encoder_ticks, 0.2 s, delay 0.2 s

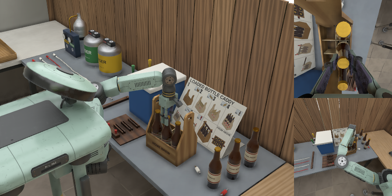R joints -62 107 77 97 72 101 47, 714 94 219, 0 0 -100, -100 -8 0, 29. Torso joints 619. Base. Camera -289 -997 1261, 53 66 -53, 78 -62 0
1345,3262,2923,3147,2863,3193,2580,29,619,0,0,2048

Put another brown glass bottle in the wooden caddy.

1344,3262,2923,3148,2862,3193,2579,42,618,0,0,2048
